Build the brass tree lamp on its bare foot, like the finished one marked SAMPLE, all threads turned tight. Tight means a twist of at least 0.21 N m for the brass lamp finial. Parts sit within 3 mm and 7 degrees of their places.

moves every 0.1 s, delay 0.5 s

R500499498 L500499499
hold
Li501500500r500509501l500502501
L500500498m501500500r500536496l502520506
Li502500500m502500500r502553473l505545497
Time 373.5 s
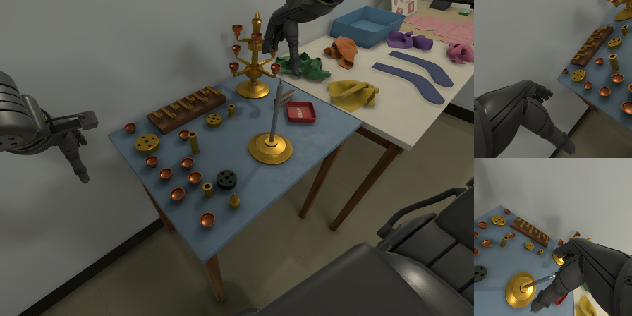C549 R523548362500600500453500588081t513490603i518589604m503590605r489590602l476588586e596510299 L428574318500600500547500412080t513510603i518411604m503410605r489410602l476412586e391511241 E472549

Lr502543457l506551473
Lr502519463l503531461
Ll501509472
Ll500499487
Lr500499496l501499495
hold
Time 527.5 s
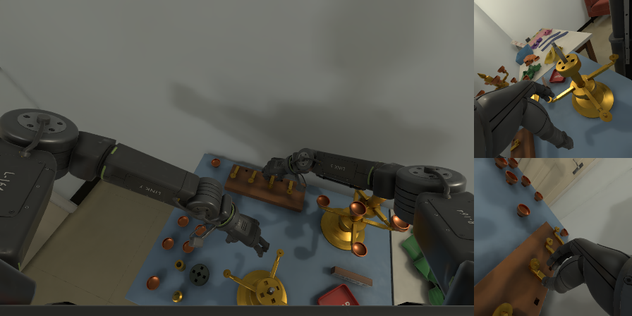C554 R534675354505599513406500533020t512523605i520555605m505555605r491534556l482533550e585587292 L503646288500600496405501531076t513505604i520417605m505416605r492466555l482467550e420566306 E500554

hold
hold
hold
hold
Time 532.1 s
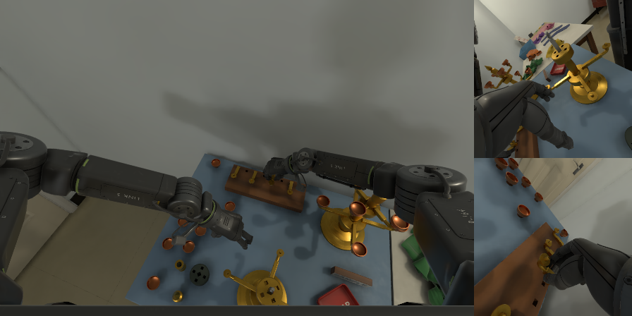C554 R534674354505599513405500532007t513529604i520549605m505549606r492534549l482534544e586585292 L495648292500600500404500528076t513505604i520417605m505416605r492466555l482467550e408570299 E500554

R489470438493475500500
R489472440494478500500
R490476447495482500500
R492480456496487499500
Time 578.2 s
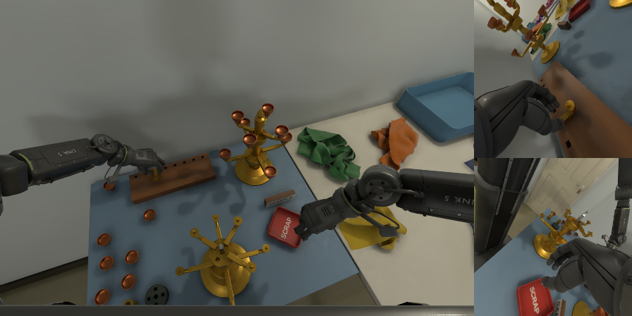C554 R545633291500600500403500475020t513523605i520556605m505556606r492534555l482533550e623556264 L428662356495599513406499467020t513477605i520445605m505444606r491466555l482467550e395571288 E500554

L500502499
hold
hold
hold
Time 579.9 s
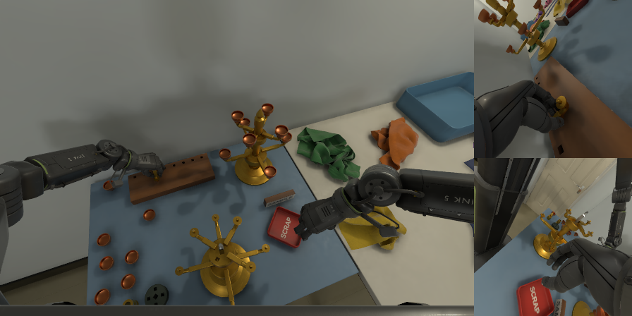C554 R545633292500600500403500475020t513523605i520556605m505556606r492534555l482533550e622556265 L428668356495599513406500467008t513474605i520452606m506454605r491466555l482467550e398577289 E500554

L500483499t500491497i499506498m500504498r500500498l500500498
L500482499r500500498
L500481499r500499498l500500498
L502479497499500499500i499505498l500499498
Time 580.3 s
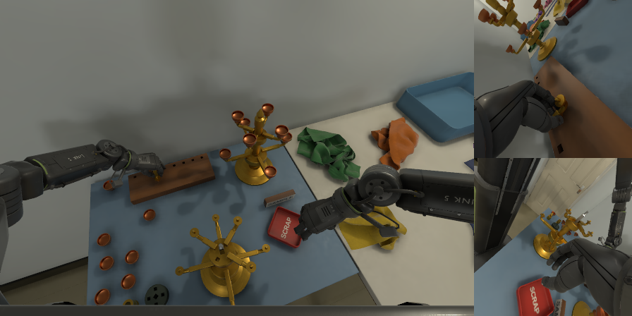C554 R545633292500600500403500475020t513523605i520556605m505556606r492534555l482533550e623556264 L428668356495599513406500467007t513472604i520451606m505453606r492466552l482466547e398577289 E500554

L505475494498500499500t501489497i499506498m500505498r500499498
L510472487495500498500t501488496
L517470479491500497500t501487496i498507498m500506497r500499499
L520472475490500496500
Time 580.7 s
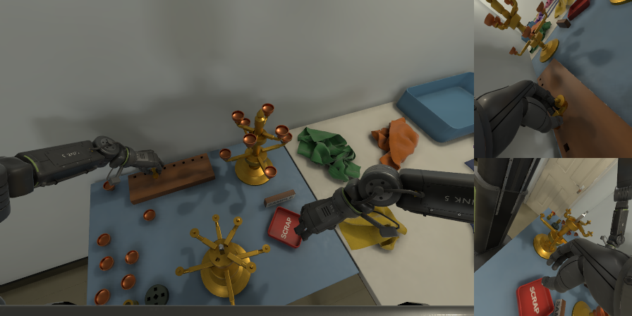C554 R545633291500600500403500475020t513523605i520556605m505556606r492534555l482533550e623556264 L428663356495599513406499467007t513472604i520451606m505452606r492466550l482466545e396573288 E500554

L520476475491501497500
L515483480494501498500
L509490488
L504495494498500499500
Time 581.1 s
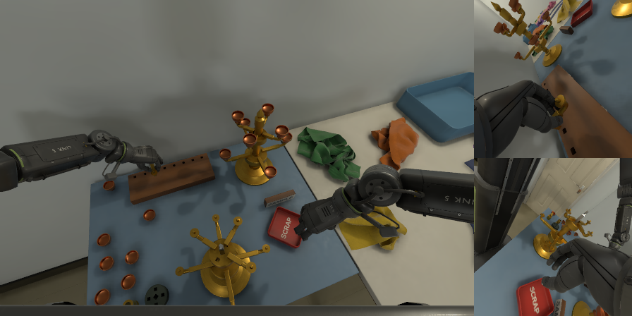C554 R545633291500600500403500475020t513523605i520556605m505556606r492534555l482533550e623556264 L430656354496599510406500467007t513472604i521452606m505452606r492465548l482465543e393568288 E500554

hold
hold
hold
B497501498
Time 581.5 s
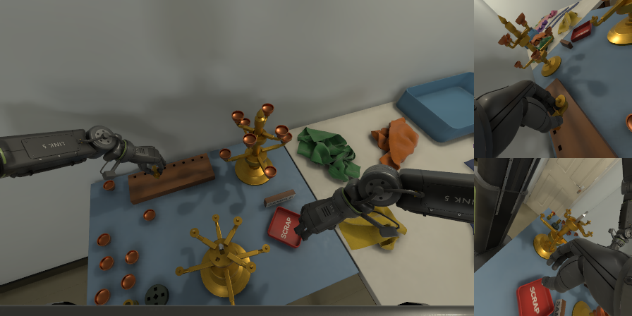C554 R545633291500600500403500475020t513523605i520556605m505556606r492534555l482533550e623556264 L435648346499600501406499467007t513472604i520452606m506453605r492464547l482465543e389560287 E500554

B487503493
B473507485
B460511478
B450514472
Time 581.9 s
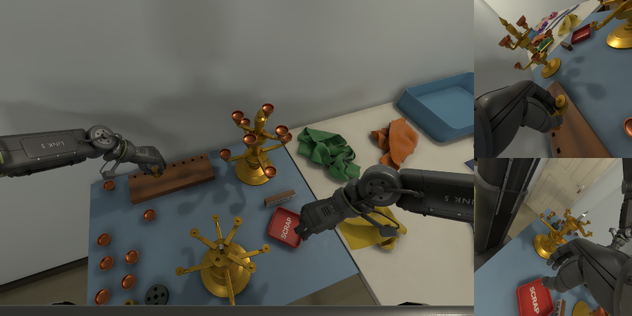C554 R545633291500600500403500475020t513523605i520556605m505556606r492534555l482533550e623556264 L436648346500600500406499467007t513472604i520452606m506453605r492464547l482465543e389560286 E500554

B444515469
B442516468
L500501502 B444515469
B450514471
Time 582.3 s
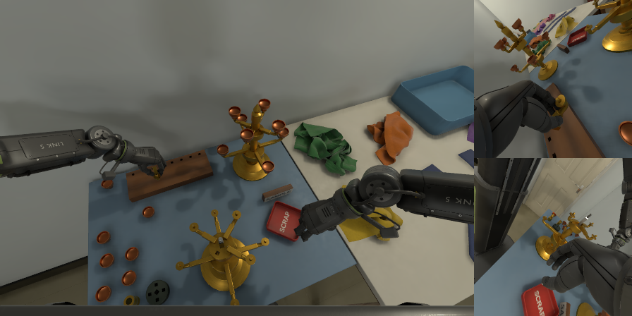C555 R545633290500600500403500475020t513523605i520556605m505556606r492534555l482533550e622555264 L436648344499600499406499467007t513472604i520452606m506453605r492464547l482465543e388559284 E500554

B459511476
B471508484
B485504492
hold
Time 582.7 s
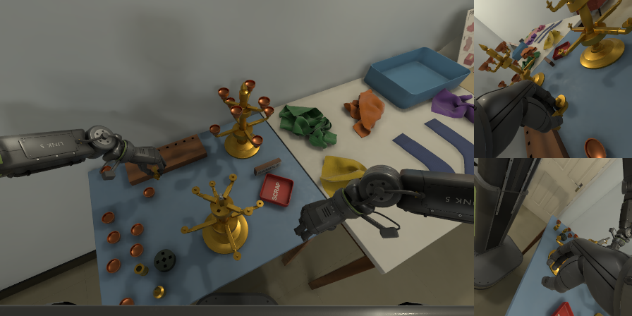C554 R545633292500600501403500475020t513523605i520556605m505556606r492534555l482533550e623556270 L436648346500600500406500467007t513472604i520452606m506453605r492464547l482465543e389560289 E500554

hold
hold
Lt502487496
hold
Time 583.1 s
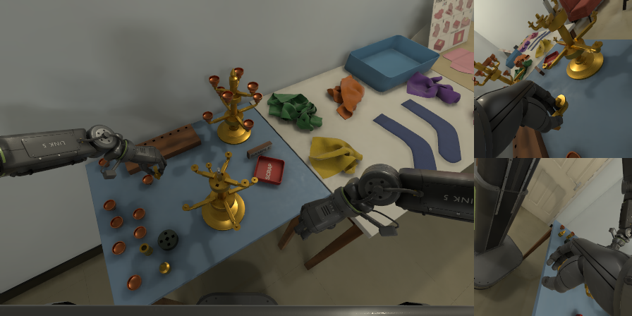C554 R545633293500600501403500475020t513523605i520556605m505556606r492534555l482533550e623556268 L436648347500600500406500467007t513472604i520452606m506453605r492464547l482465543e390560289 E500554

hold
hold
hold
L501499499
